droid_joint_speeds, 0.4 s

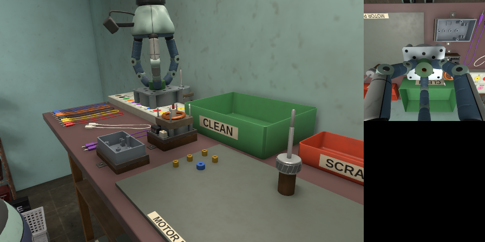R joints -9 4 118 -2 51 -49, 375 55 213, 0 -1 -100, 51 86 0, 31, tips 0 -25 146, 20 11 146, -19 11 146. Torso joints 288. Base. Camera 93 -427 300, 55 77 -31, 80 -59 -5

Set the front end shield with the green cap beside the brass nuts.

[0.34, -0.11, 0.54, 0.05, -0.44, -0.37, 0.89, 0.000, 0.000, 0.000, 0.000, 0.000, 0.000, 0.000, 0.000, 0.000, 0.000, 0.000, 0.000, 0.000]
